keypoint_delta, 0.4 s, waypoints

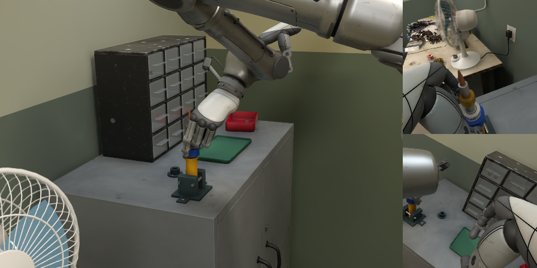R 171 225 1218, -6 97 -23, -97 0 23, 16, tips 16 28 122, 18 74 124, 7 47 80, -11 43 71. L -29 355 1033, -35 92 16, 39 -1 92, 22, tips 14 -25 134, 17 -77 135, 7 -49 68, -12 -46 60. Base. Camera 1364, -1 30 95, 100 2 0

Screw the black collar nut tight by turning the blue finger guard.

R500500501t500500500i500499500m500500499r500500500 L498500543465501419542500415t500502500i500498500m500501504r500501504 B500500500
